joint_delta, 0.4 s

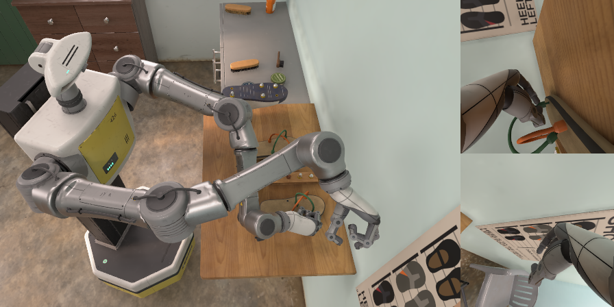R joints 104 26 -79 52 54 -89 27, 854 -148 353, 5 -64 -77, 100 8 0, 13, tips 16 30 122, 18 71 123, 7 47 80, -11 44 71. L joints 94 13 -118 70 46 -84 60, 795 66 47, 22 85 -47, -97 25 -1, 0, tips 18 -38 123, 19 -59 123, 7 -49 67, -11 -47 60. Torso joints 655. Base. Camera 690 -472 1063, -19 55 -81, 95 32 0

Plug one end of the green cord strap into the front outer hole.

R500499500497500501499499t500500500i500500501m500500500r500500499 L499499499499500501500501t503477489i505521487m500500500r500500500 B500500500
